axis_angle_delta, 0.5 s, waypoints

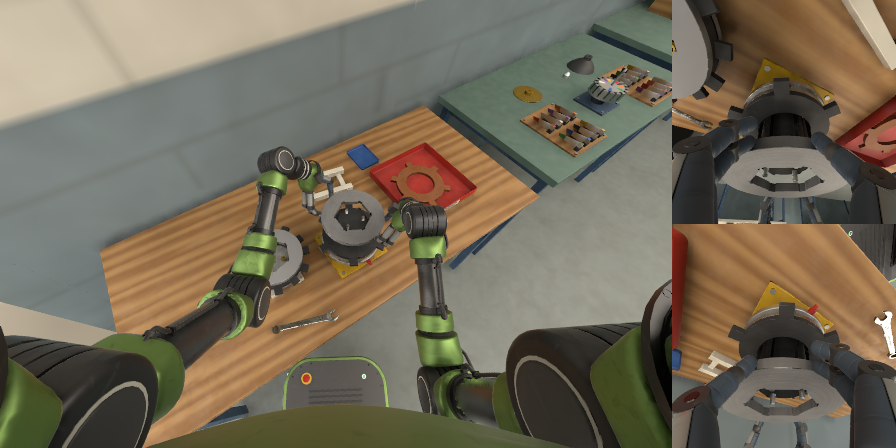R 519 -163 997, 17 32 -93, -93 36 -5, 59, tips 0 -38 145, 12 37 146, -12 38 147. L 621 19 995, -19 -32 -93, 80 -60 5, 59, tips 0 39 145, 12 -37 146, -12 -38 147. Base. Camera 103 -3 1718, 52 -2 -85, -3 -100 0

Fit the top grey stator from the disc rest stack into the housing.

right position: 0.3 1.0 -1.3; rotation: 0.71 0.68 0.16 1.5; gripper: 5.6; thumb: 0.0 -0.1 0.0; index: 0.0 0.1 0.0; middle: 0.0 -0.7 -0.1
left position: -0.6 -0.9 -1.9; rotation: -0.35 0.80 -0.48 2.8; gripper: 4.4; thumb: 0.0 -0.1 0.2; index: 0.0 0.0 0.0; middle: 0.0 0.8 -0.1
base: 0.0 0.0 0.0
